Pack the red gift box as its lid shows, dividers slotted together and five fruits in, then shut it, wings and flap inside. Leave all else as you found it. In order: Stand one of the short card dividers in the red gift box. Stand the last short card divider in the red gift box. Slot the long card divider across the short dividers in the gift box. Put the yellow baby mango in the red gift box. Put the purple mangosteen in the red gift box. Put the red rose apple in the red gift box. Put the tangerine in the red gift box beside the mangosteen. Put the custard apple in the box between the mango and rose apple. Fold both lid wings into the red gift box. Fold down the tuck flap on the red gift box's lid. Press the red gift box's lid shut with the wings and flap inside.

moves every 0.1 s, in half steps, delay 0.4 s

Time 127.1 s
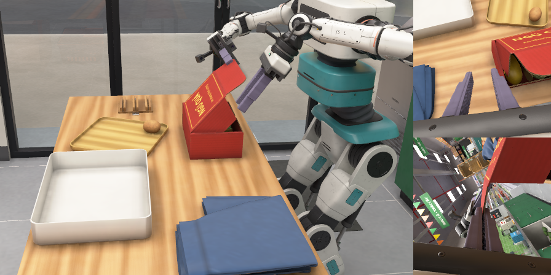C524 R524618647513500401553584507002e540616784 L528627580446584500500500600036e631576545

R506520502496500536500 L492468500496530488505
R504520500494500536500 L492464502496534486500
R502520500494500536500 L494466500494534484506
R502520500496500536500 L496472500496528488500
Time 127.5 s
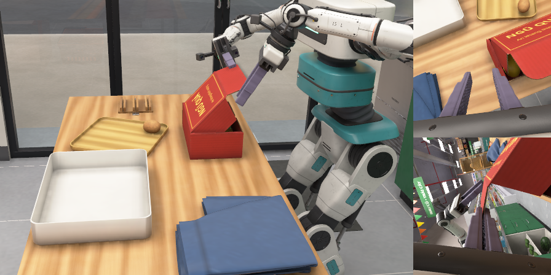C524 R526621647513500401533594504002e541618785 L527623580452587505514502599041e628572546

R500520500496500536500 L496480500496522490500
R500520500496500536500 L496482500496520492500
R500520500496500534500 L496482500496518492506
R498520500496500534500 L496484502498518492500
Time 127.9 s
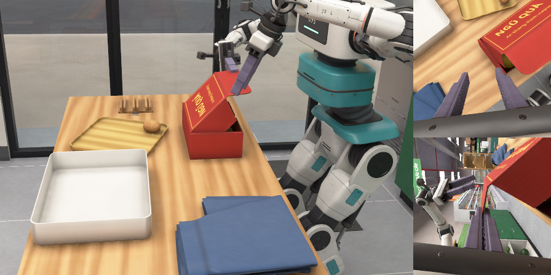C524 R527626647513500401507600501002e544623784 L526615580464592512538502593052e621567548

R498520500496500536500 L494486504498518492500
R498520500496500534500 L494488506496518492500
R496518500496500534500 L494488508496520490506e470480516
R494518500496500534500 L492490514496524488500e462478522
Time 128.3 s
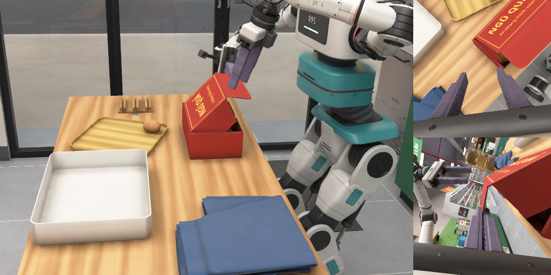C524 R527630647513500401478598497002e547629783 L525611581473595516553501585058e614563550

R494518500494500534500 L490494520496528488504e450480527
R494518498494500536500 L488502528496530488500
R492516498496502536500 L486508534496530488507
R492516498496502534500 L485518544496530486500
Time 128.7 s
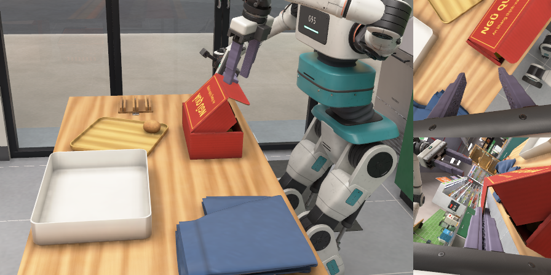C524 R526634647513500401454589494002e549633782 L523608583483597517566499575064e607559554

R492514498496500532500 L481526552496532486506
R494508500496500520500 L479528556496534486500
L481528556494534486507e433500553
R500500500500502502500 L481528556494532486500e435502557
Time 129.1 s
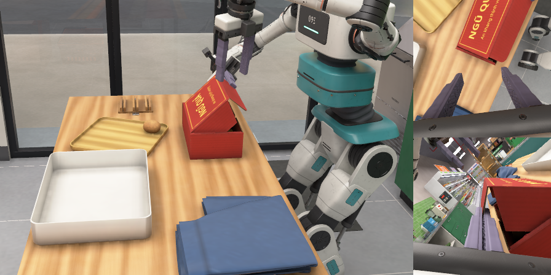C524 R525638647513500401433573491002e551637780 L521610590497599516581493558075e595557561

R500500500 L479528556496532486506e435508561
L479530556496534486500e435514567
L479530560496534486500e439518573
L481534568496524490500
